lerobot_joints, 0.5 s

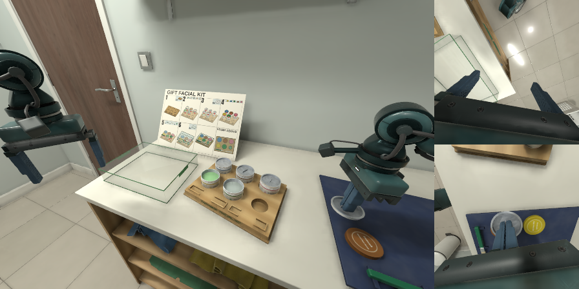R joints 96 72 -80 121 -81 103 -27, 365 -309 98, 1 -1 -100, 97 -22 1, 1. L joints 143 65 -125 105 -67 99 -115, 399 350 174, 0 0 -100, -50 87 0, 110. Torso joints 247. Base. Camera 120 1 400, 87 1 -49, 1 -100 0
{"right_j1.pos": 96.4, "right_j2.pos": 72.4, "right_j3.pos": -80.2, "right_j4.pos": 121.4, "right_j5.pos": -80.6, "right_j6.pos": 102.6, "right_j7.pos": -26.9, "right_grip.pos": 1, "left_j1.pos": 142.8, "left_j2.pos": 65.2, "left_j3.pos": -125.2, "left_j4.pos": 105.0, "left_j5.pos": -67.1, "left_j6.pos": 98.8, "left_j7.pos": -115.1, "left_grip.pos": 100, "t1.pos": 246.7, "forward.pos": 0.0, "left.pos": 0.0, "turn_left.pos": 0.0}

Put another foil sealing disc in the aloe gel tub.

{"right_j1.pos": 97.6, "right_j2.pos": 43.2, "right_j3.pos": -81.8, "right_j4.pos": 107.3, "right_j5.pos": -81.3, "right_j6.pos": 100.9, "right_j7.pos": -21.2, "right_grip.pos": 0, "left_j1.pos": 142.9, "left_j2.pos": 65.2, "left_j3.pos": -125.1, "left_j4.pos": 104.9, "left_j5.pos": -67.0, "left_j6.pos": 98.9, "left_j7.pos": -115.2, "left_grip.pos": 100, "t1.pos": 245.6, "forward.pos": -0.1, "left.pos": 0.1, "turn_left.pos": 0.0}
